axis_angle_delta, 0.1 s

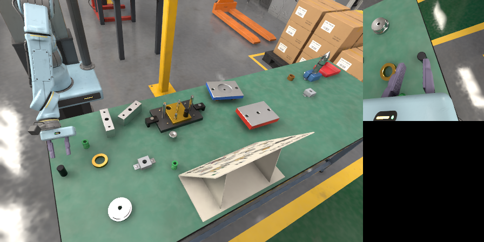R 639 -41 87, 81 -11 -58, -14 -99 -1, 38. Camera 1157 94 765, -54 39 -74, 46 88 13

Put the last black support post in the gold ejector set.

position: 0.7 -0.8 -1.8; rotation: -0.02 -0.21 -0.98 1.6
